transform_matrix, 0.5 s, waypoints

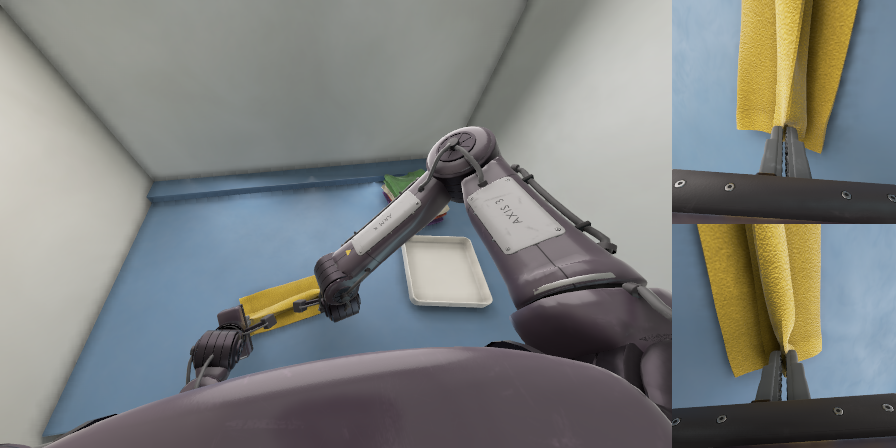R 366 -27 36, 46 8 -88, 87 16 47, 5. L 314 211 35, 46 8 -88, -87 -16 -47, 3. Base. Camera 126 -9 689, 59 -10 -80, -16 -99 0
right matrix: -0.177 0.869 0.461 0.366 0.984 0.160 0.076 -0.027 -0.008 0.468 -0.884 0.036; gripper: 0.005
left matrix: 0.180 -0.867 0.465 0.314 -0.984 -0.160 0.082 0.211 0.003 -0.472 -0.882 0.035; gripper: 0.003
base: 0.000 0.000 0.000

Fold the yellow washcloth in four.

right matrix: -0.181 0.863 0.472 0.365 0.984 0.161 0.082 -0.028 -0.005 0.479 -0.878 0.030; gripper: 0.006
left matrix: 0.180 -0.863 0.473 0.312 -0.984 -0.157 0.088 0.210 -0.002 -0.481 -0.877 0.030; gripper: 0.005
